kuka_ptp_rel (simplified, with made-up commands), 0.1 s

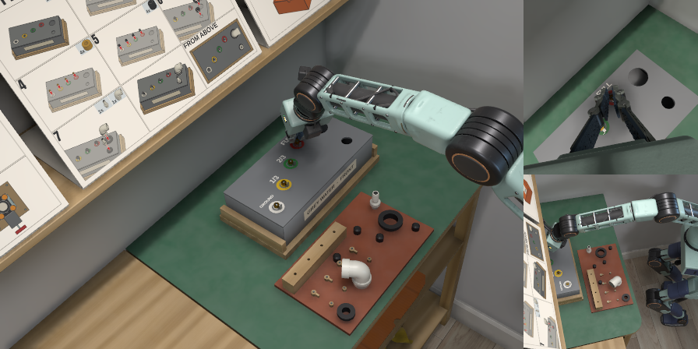R joints -33 47 -23 63 0 45 32, 754 196 922, 52 -10 -85, -19 -98 0, 10. Torso joints 228. Base. Camera -160 704 1871, 64 -28 -71, -49 -87 -10

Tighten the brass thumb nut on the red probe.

PTP_REL {A1 -0.82, A2 1.71, A3 -1.65, A4 -2.74, A5 -0.12, A6 2.91, A7 4.72}
GRIP(0.0)
